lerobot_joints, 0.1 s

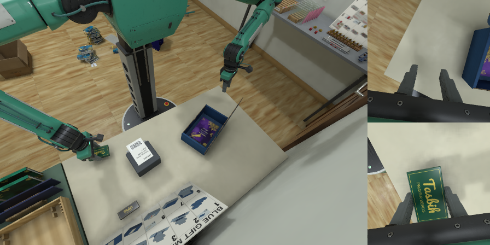R joints 4 87 -53 115 72 -39 -43, 323 -463 839, 6 19 -98, 95 -30 0, 53. L joints 70 61 -102 130 52 -74 93, 421 265 941, 16 5 -99, 29 -96 0, 40. Torso joints 772. Base. Camera 749 -364 1613, -36 37 -86, 61 79 9
{"right_j1.pos": 3.8, "right_j2.pos": 87.5, "right_j3.pos": -53.1, "right_j4.pos": 114.6, "right_j5.pos": 71.8, "right_j6.pos": -39.0, "right_j7.pos": -43.0, "right_grip.pos": 48, "left_j1.pos": 70.1, "left_j2.pos": 61.0, "left_j3.pos": -102.3, "left_j4.pos": 129.7, "left_j5.pos": 52.4, "left_j6.pos": -74.3, "left_j7.pos": 93.3, "left_grip.pos": 36, "t1.pos": 772.0, "forward.pos": 0.0, "left.pos": 0.0, "turn_left.pos": 0.0}

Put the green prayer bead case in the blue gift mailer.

{"right_j1.pos": 5.3, "right_j2.pos": 92.8, "right_j3.pos": -51.3, "right_j4.pos": 120.5, "right_j5.pos": 74.5, "right_j6.pos": -40.6, "right_j7.pos": -39.8, "right_grip.pos": 40, "left_j1.pos": 70.1, "left_j2.pos": 61.0, "left_j3.pos": -102.3, "left_j4.pos": 129.7, "left_j5.pos": 52.4, "left_j6.pos": -74.3, "left_j7.pos": 93.3, "left_grip.pos": 36, "t1.pos": 771.8, "forward.pos": 0.0, "left.pos": -0.1, "turn_left.pos": 0.0}
